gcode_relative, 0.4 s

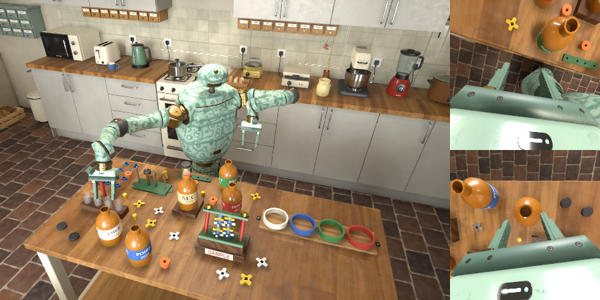R 401 -743 236, 31 -24 -92, -61 -79 1, 62. L 408 43 231, 25 -28 -93, -74 -68 1, 62. Base. Camera 1473 -903 1106, -68 50 -54, 58 81 2

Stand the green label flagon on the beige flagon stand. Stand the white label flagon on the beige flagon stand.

T1 G91 G1 X0.9 Y-0.2 Z0.1
T2 G91 G1 X1.5 Y-92.7 Z0.1
